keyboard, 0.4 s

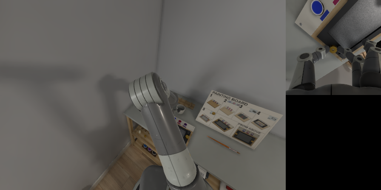R 186 758 477, 1 100 0, 11 -1 -99, 22, tips 0 -24 175, 30 95 176, 0 22 177, -30 95 176. Base. Camera 807, 0 68 73, 100 0 0

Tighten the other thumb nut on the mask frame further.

> r28 z4 thumb 0 -1 0 index 0 4 -2 middle 0 3 0 ring 0 4 -2 B 0 0 0.1
